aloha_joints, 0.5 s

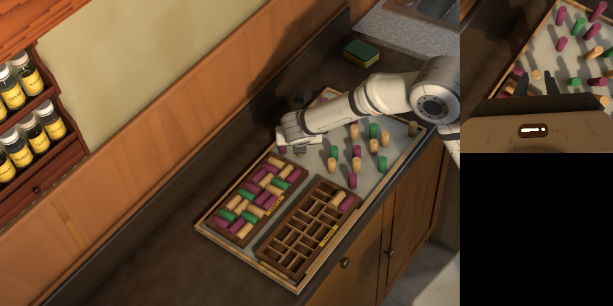R joints -17 23 109 -51 40 99, 625 59 991, 43 -39 -82, -69 -73 -1, 33. Torso joints 475. Base. Camera -170 787 2174, 56 -36 -74, -66 -74 -14
[-0.300, 0.409, 1.906, -0.886, 0.692, 1.724, 0.30, 0.475, 0.000, 0.000, 0.000]

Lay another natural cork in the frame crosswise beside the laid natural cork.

[-0.311, 0.422, 1.931, -1.007, 0.676, 1.819, 0.30, 0.475, 0.000, 0.000, 0.000]
